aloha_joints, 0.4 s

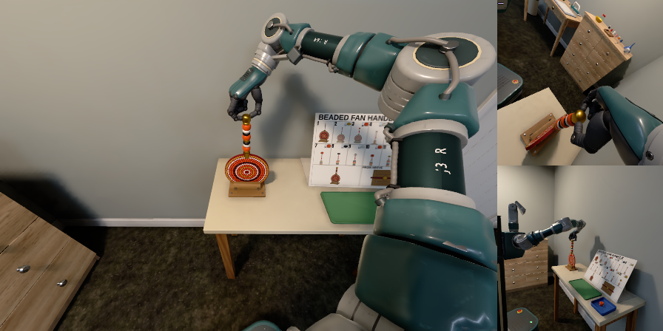R joints -51 135 53 68 -28 85 106, 561 -231 314, -2 -1 -100, 2 100 -1, 10, tips 17 29 106, 18 64 107, 6 44 67, -9 40 59, -21 40 54. Torso joints 528. Base. Head -25 42. Camera 130 -39 556, 67 -31 -67, -42 -91 0
[-0.883, 2.357, 0.931, 1.180, -0.490, 1.483, 1.858, 0.11, 0.017, 0.029, 0.106, 0.018, 0.064, 0.107, 0.006, 0.044, 0.067, -0.009, 0.040, 0.059, -0.021, 0.040, 0.054, 0.528, 0.000, 0.000, 0.000, -0.437, 0.732]

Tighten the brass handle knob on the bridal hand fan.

[-0.550, 2.271, 0.631, 1.578, -0.740, 0.950, 2.718, 0.00, 0.019, 0.037, 0.103, 0.020, 0.055, 0.103, 0.006, 0.044, 0.064, -0.010, 0.041, 0.058, -0.021, 0.041, 0.052, 0.527, 0.000, 0.000, -0.001, -0.435, 0.733]
